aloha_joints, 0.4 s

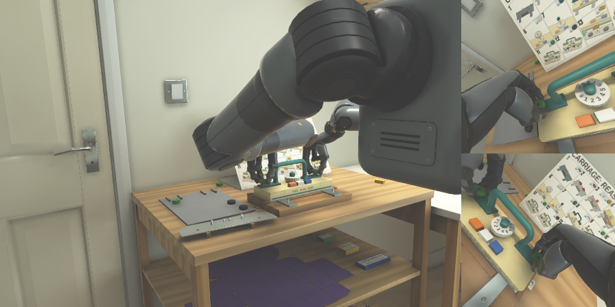R joints 32 56 -38 102 47 -60 28, 635 -239 77, -2 0 -100, 96 28 -2, 17, tips 15 30 123, 25 64 124, 6 64 124, -13 40 64. L joints 58 20 -66 84 23 -85 85, 637 -34 80, 1 1 -100, -97 -22 -2, 17, tips 17 -29 123, 25 -63 124, 6 -63 124, -13 -40 64. Torso joints 677. Base. Camera -252 546 356, 87 -46 -18, -47 -88 -4
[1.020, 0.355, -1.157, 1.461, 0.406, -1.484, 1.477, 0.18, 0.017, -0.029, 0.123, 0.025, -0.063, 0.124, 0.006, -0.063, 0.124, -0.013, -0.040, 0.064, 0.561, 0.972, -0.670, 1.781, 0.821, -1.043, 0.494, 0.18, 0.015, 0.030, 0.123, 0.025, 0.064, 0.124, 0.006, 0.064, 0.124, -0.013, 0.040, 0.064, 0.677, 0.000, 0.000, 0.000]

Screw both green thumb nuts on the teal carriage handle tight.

[1.031, 0.588, -1.155, 1.576, 0.812, -0.965, 0.609, 0.01, 0.020, -0.056, 0.113, 0.024, -0.049, 0.120, 0.006, -0.052, 0.119, -0.013, -0.040, 0.060, 0.605, 0.727, -0.713, 1.713, 0.314, -1.553, 1.360, 0.02, 0.020, 0.057, 0.112, 0.024, 0.051, 0.120, 0.006, 0.050, 0.118, -0.013, 0.040, 0.060, 0.678, 0.000, 0.000, 0.000]
